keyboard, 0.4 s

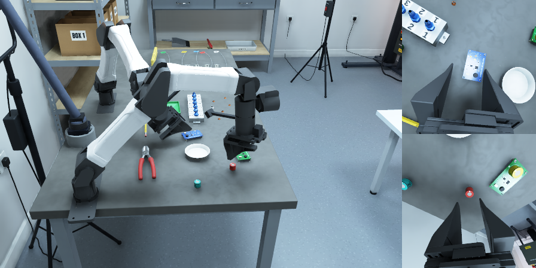R 106 602 856, 8 100 -5, 53 0 85, 40. L -48 616 1062, 55 79 27, 41 2 -91, 61. Camera 667, 1 53 85, 100 -1 0

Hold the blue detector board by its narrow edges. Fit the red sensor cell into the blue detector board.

R> a1 f5 L> s4 e1
